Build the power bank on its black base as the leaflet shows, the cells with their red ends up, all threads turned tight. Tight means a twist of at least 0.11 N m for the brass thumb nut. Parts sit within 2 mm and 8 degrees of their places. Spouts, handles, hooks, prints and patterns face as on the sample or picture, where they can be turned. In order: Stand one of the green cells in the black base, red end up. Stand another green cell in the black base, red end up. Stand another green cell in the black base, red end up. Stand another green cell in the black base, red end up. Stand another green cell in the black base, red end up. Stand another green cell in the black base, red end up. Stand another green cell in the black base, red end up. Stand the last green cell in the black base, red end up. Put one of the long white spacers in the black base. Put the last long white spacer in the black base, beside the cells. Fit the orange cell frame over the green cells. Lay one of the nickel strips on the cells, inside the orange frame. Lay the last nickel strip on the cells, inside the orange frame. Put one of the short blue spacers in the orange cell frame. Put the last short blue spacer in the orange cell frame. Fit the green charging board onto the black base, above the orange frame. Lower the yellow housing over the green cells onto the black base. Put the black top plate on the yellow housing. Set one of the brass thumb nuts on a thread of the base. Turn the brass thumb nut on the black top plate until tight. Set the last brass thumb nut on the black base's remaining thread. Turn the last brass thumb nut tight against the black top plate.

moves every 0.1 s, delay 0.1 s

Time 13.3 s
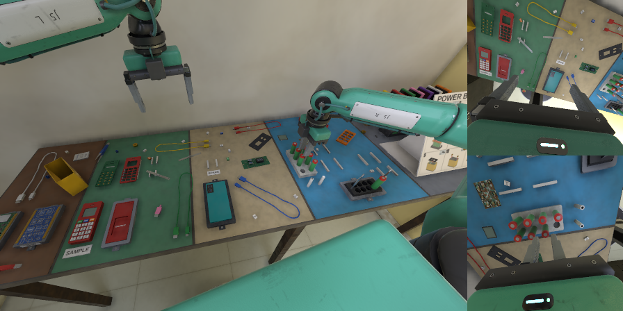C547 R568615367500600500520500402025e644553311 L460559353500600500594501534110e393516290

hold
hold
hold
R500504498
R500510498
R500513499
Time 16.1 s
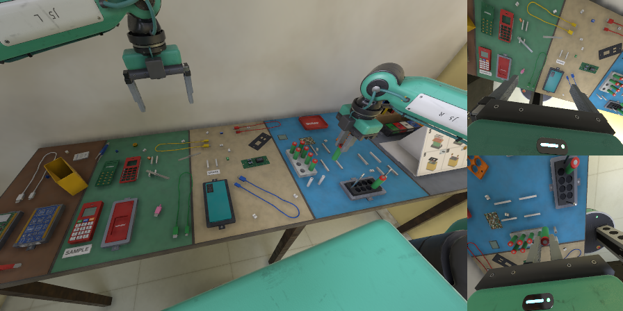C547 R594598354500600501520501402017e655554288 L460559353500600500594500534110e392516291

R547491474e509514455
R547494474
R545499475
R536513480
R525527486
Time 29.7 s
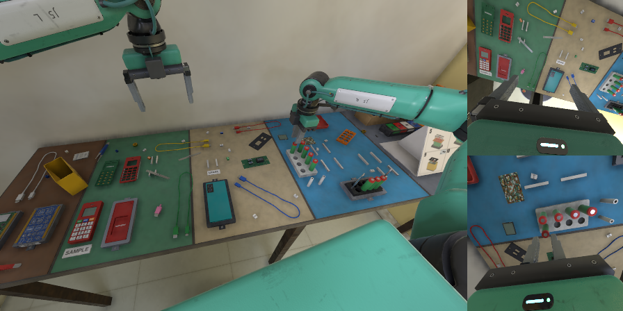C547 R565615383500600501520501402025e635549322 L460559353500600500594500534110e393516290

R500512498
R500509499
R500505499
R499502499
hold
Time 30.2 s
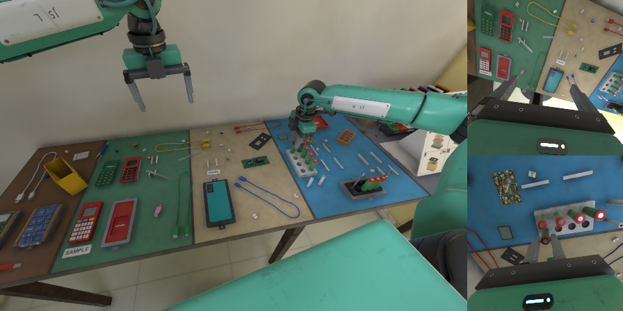C547 R565622383500600501520501402025e635550322 L460559353500600500594501534110e393516290

hold
R500498498500500500475
hold
hold
R499499499
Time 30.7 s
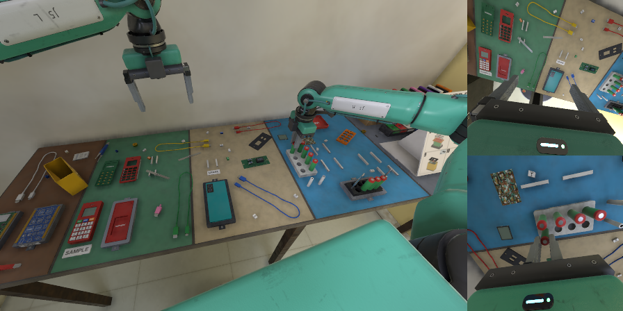C547 R565622383500600500520501402017e635550322 L460559353500600500594501534110e393516290

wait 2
R500489499
R500478499
R500466497
R502459493
R510462481
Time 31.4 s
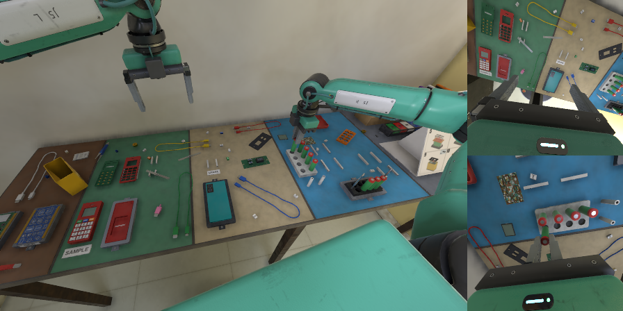C547 R565614383499600501520501402017e636549321 L460559353500600500594501534110e393516290

R519470467
R524476458
R526481455499500499500
R526483455
R526483455
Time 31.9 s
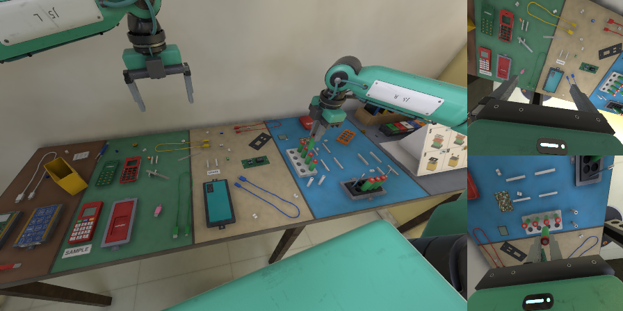C547 R575599367500600501520501402017e646550306 L460559353500600500594501534110e393516290

R526483455
R526483455
R528484456e514517455
R532486460e512521455
R540490472
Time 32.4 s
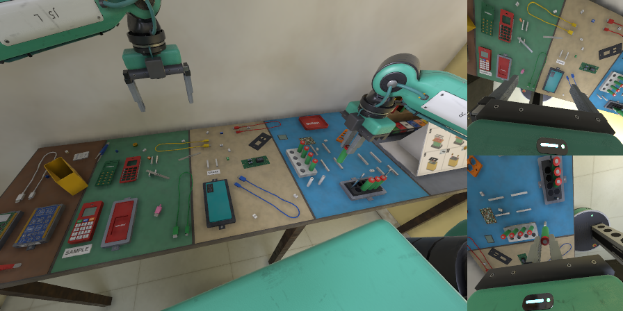C547 R590590344500600501520501402017e657557282 L460559353500600500594500534110e393516291

R546496485e506510460
R543510494e505498462
R534523499
R519534500
R507540500
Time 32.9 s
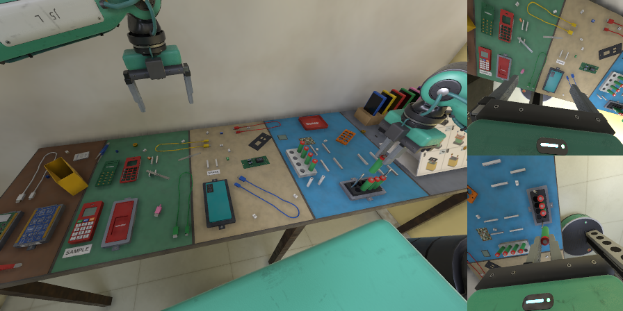C547 R611593336500600500520500402017e660561261 L459559354500600500594500534110e392516291

R500542499
R499539499501500500500e500499496
R499530498e500503497
R499519499e500501500
R499508499
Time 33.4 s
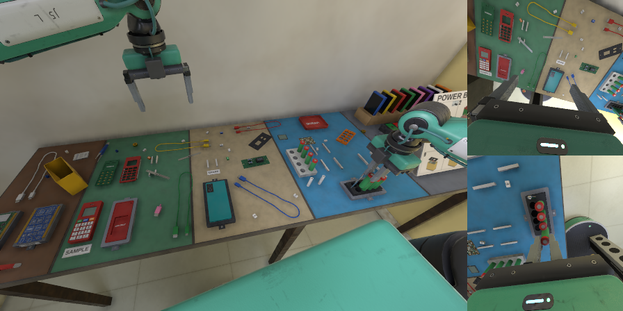C547 R613613336501600500520500402017e661561256 L459559354500600500594500534110e393516291

hold
hold
hold
R499501499501500501500
R499504499
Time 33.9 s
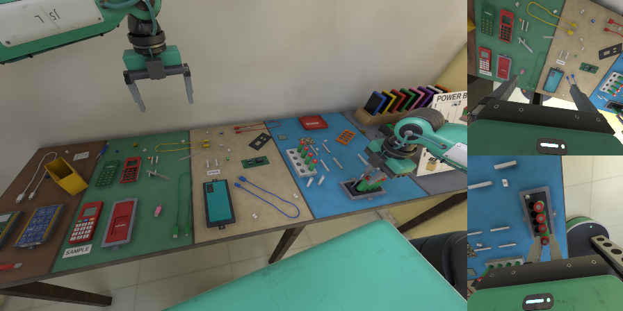C547 R613616336500600501520500402017e661561256 L459559354500600500594501534110e392516291

R499506499501500501500
R499506499
R500505499
R500504499
R499502499
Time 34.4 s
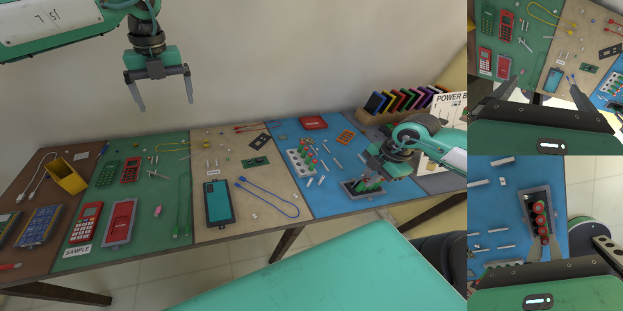C547 R613620337499600502520502402017e661561255 L459559354500600500594500534110e392516291

hold
hold
hold
R500498499500500500510
R500498499500500500508
R499499498
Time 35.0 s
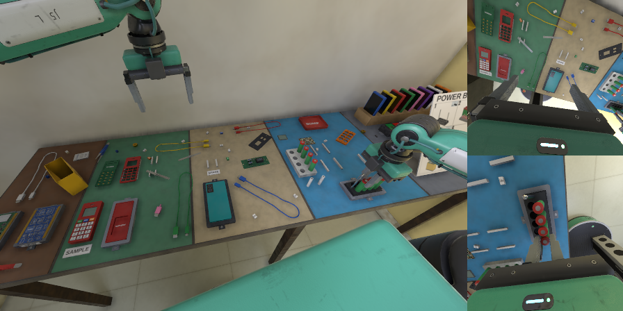C547 R613620337499600501520502402028e661560255 L459559354500600500594501534110e392516291

hold
R500494499
R500485499
R498475500
R496466501e500503507
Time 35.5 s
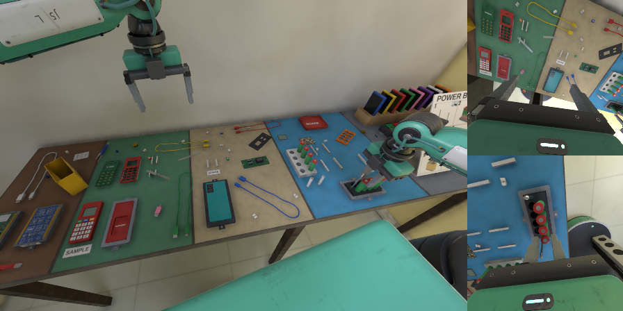C547 R613618336499600502520502402025e661560255 L459559354500600500594501534110e392516291

R486469508e499503522
R472482518
R461494526500500499500
R458500528
R458502528
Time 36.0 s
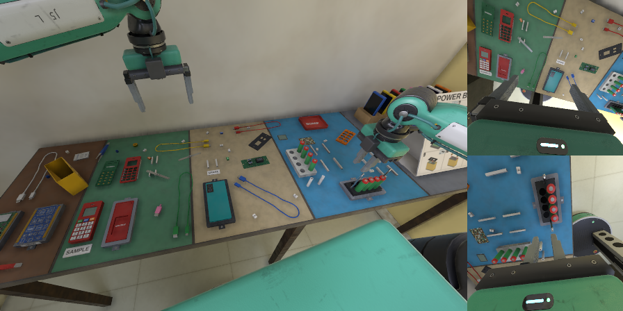C547 R602606344499600501520502402025e660559270 L459559354500600500594501534110e392516291

R458502527499500500500
R461504525
R466510522
R476514515
R489514506
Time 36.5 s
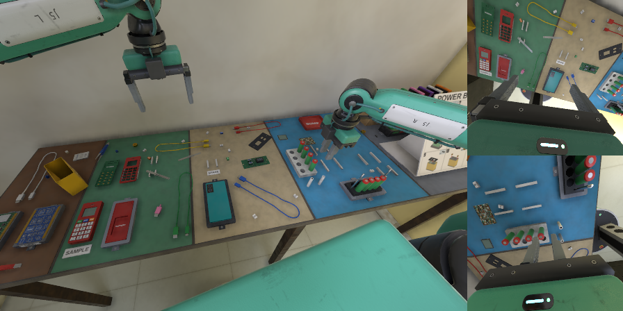C547 R581610358500600500520500402025e652553297 L460559353500600500594501534110e393516290

R498510500
R500505498
hold
hold
hold
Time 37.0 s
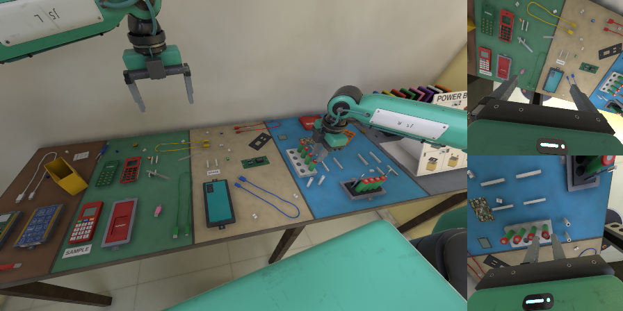C547 R578615360500600500520500402025e650553300 L460559353500600500594501534110e392516291

R500505499
R500512499
R500512498
R500508499
R500503499
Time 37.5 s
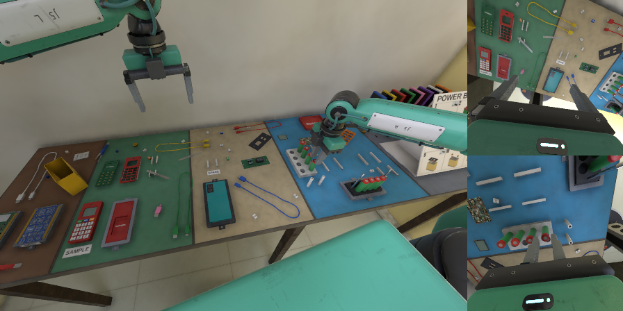C547 R579619360500600500520500402025e650554300 L460559353500600500594501534110e393516290

R499500499
hold
R499499499500500500475
hold
hold
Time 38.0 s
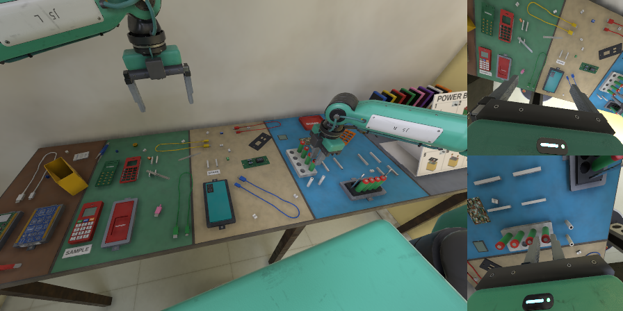C547 R579620360500600500520500402017e650554300 L460559353500600500594501534110e393516290

hold
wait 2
R500490498
R500479498
R501467498
R504460497
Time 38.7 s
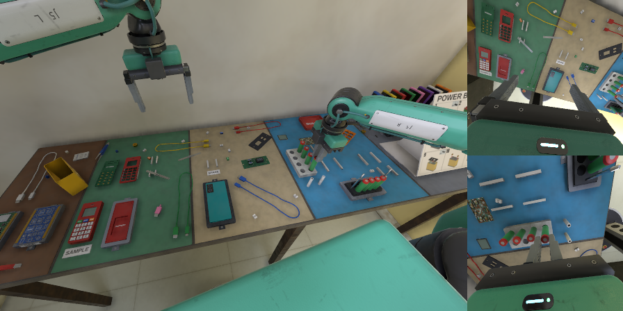C547 R579614360500600500520500402017e650554300 L460559353500600500594501534110e393516290

R517462493
R532468489
R542475486
R545480485e513509463
R546483484500500499500e510511464
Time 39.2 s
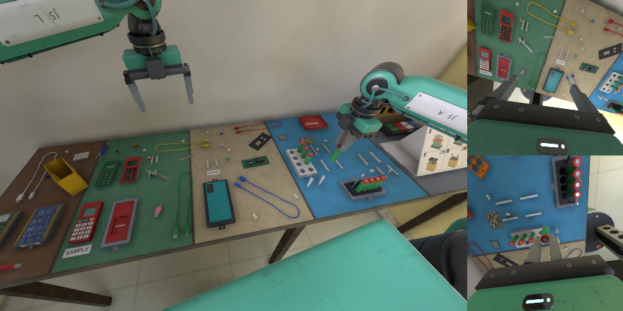C547 R593597356499600501520501402017e655554288 L460559353500600500594500534110e393516290

R546482484e507512468
R545482485
R545486484
R543497485
R537511487
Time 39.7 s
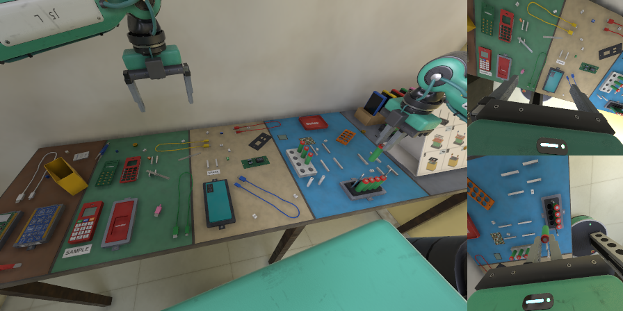C547 R618590348500600501520501402017e660560269 L459559354500600500594500534110e392516291

R524526492e502498478
R511536496
R503540498
R500538498
R499529498
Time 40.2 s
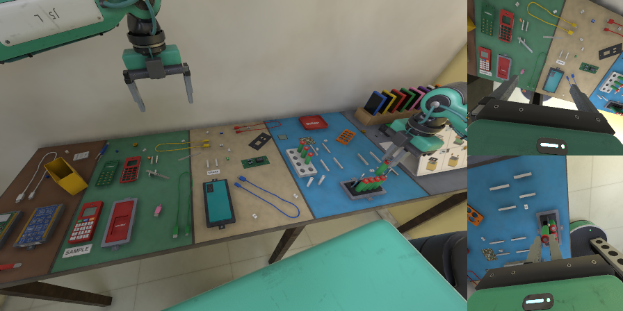C547 R628607345500600500520500402017e661560258 L459559354500600500594500534110e392516291

R499518499
R499507499
R499501499
hold
hold
R500502499501500501500e500503499
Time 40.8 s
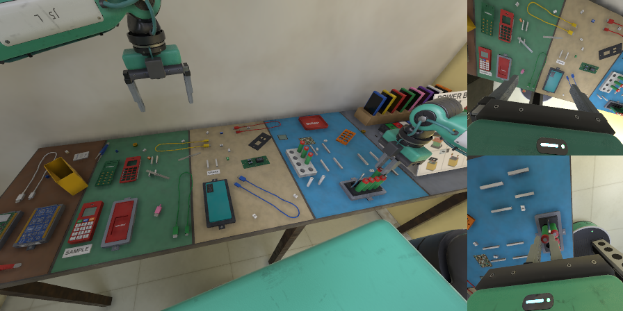C547 R628614345500600500520500402017e661559257 L459559354500600500594500534110e392516291

R500505498502500501500e500504496
R500505498e500502498
R499504499e500502501
R499502499e500501502
hold
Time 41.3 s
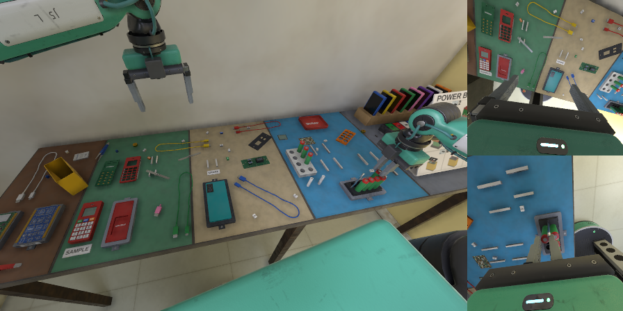C547 R628617345499600502520502402017e661561256 L459559354500600500594500534110e392516291

hold
hold
R500499499500500500510
R500499499500500500508
hold
hold
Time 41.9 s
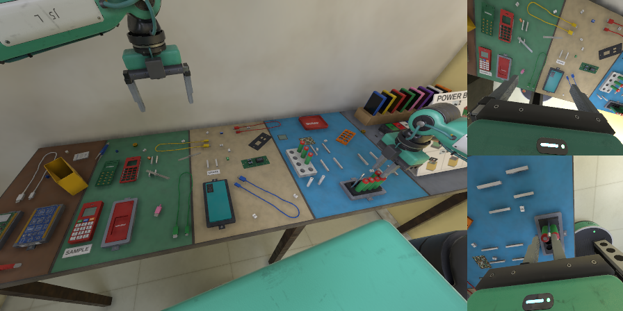C547 R628617345499600502520502402025e661560256 L459559354500600500594501534110e392516291

R499497499
R499489499
R498479499
R490472503
R480472508
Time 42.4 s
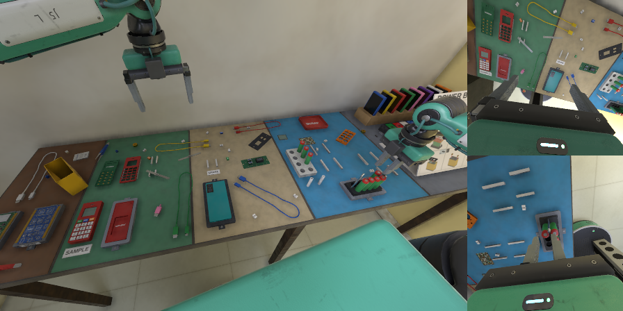C547 R627611345499600502520502402025e661560256 L459559354500600500594501534110e392516291

R467483514
R458495518
R454501520
R454502520499500500500
R455501520
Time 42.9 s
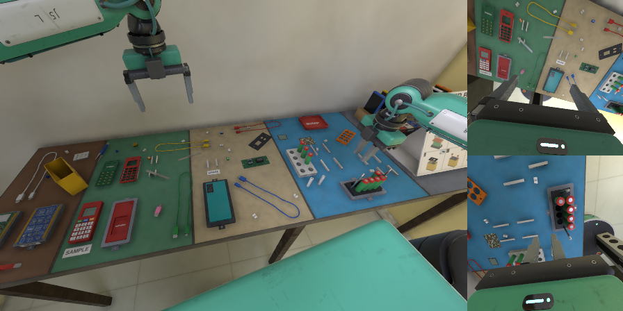C547 R608606354500600502520502402025e659557273 L459559354500600500594501534110e393516291

R454501520
R454501520
R455502519500500500500
R461507517
R468512513e483495533 Le501501501
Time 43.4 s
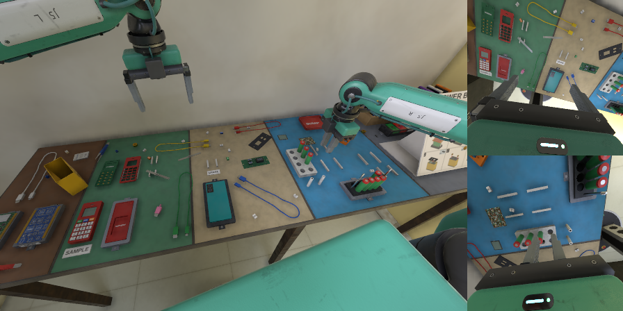C547 R583608365500600500520500402025e651553297 L460559353500600500594501534110e393516290

R482514507
R494512502
R500508498
R500502498
hold
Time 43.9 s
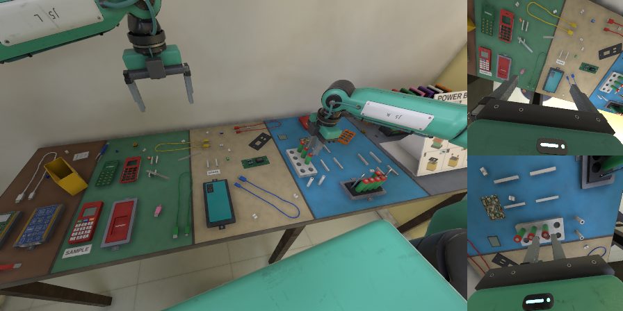C547 R577615368499600501520501402025e647552306 L460559353500600500594501534110e393516290

hold
R499506499
R500512499
R500512499
R500508499
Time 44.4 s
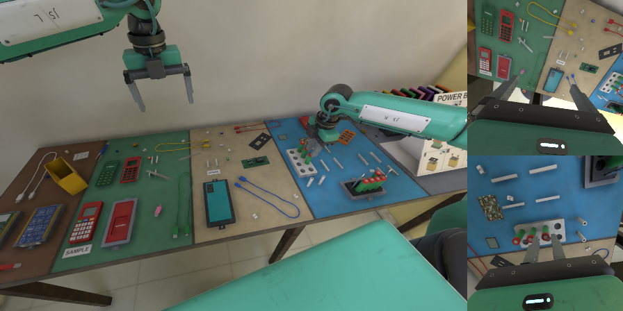C547 R577618368499600501520501402025e647553306 L460559353500600500594500534110e393516290

R499504499
R499500498500500499500
hold
R499498499500500500500
hold
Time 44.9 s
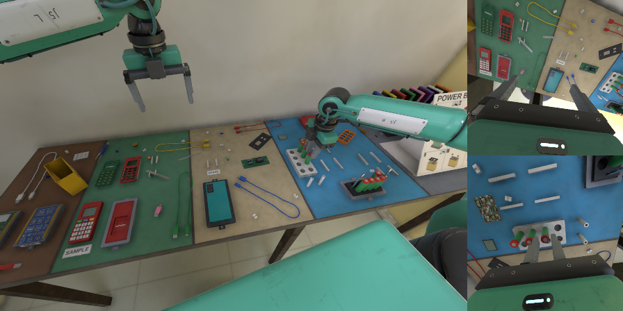C547 R577620368500600500520500402025e646553307 L460559353500600500594500534110e393516290

R500499499500500500475
hold
hold
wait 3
R499489499
R499478498
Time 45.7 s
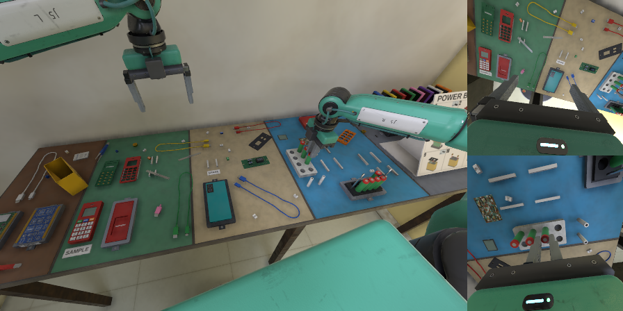C547 R577620368500600500520500402017e646553307 L460559353500600500594500534110e393516290

R501465497
R506458495
R521463488
R536474479
R544482474
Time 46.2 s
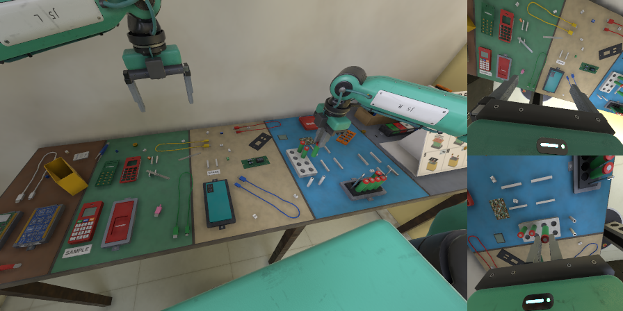C547 R581603366500600501520500402017e649552302 L460559353500600500594500534110e393516290

R546485474
R546486474
R545487474500500499500e511512457
R546489474e509515458
R545494474
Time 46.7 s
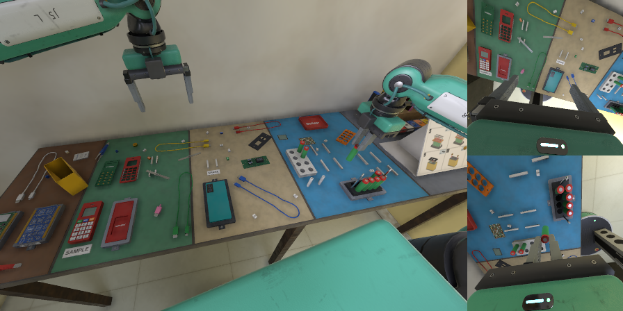C547 R606595353500600501520501402017e658557277 L459559354500600500594500534110e392516290

R536509478
R525525485
R512536492e501502483
R504539497e500502492
R500531499e500500498
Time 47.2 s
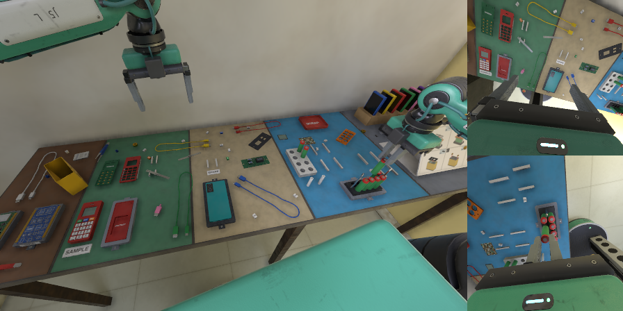C547 R623603344500600500520500402017e660561259 L459559354500600500594500534110e392516291

R499520499e500499500
R499510498
hold
hold
hold
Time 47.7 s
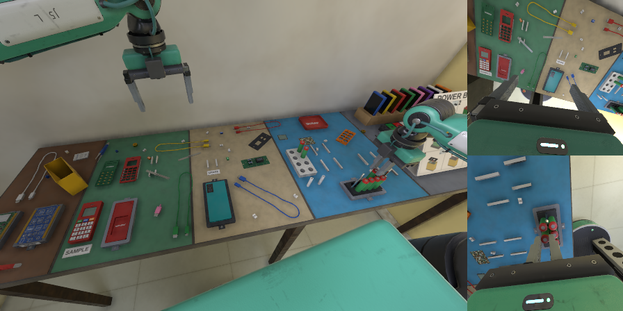C547 R623614344501600500520500402017e660561258 L459559354500600500594500534110e392516291

R499501499501500500500
R499504499501500501500
R499506499501500501500
R499505499
hold
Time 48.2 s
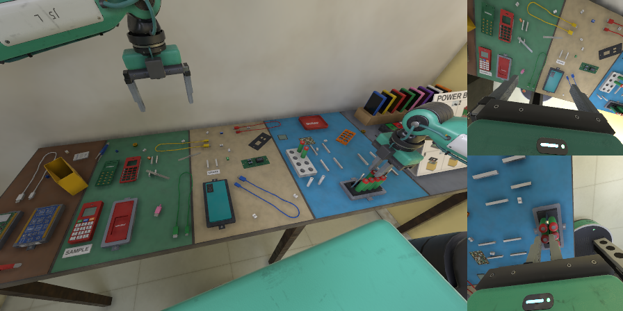C547 R623617344500600502520502402017e660561257 L459559354500600500594501534110e392516291

hold
hold
R499499499500500500510
R499499499500500500508
hold
R500498499
